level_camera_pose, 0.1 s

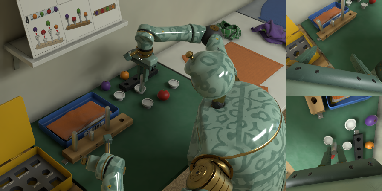R 72 1030 1481, 1 100 1, -75 0 67, 19. L -66 1040 977, -18 68 71, 97 26 -1, 110. Base. Camera 1172, 4 60 80, 100 -7 0
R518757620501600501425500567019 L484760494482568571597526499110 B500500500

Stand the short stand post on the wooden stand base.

R514758610501600500425501567000 L483760494482568571597526499110
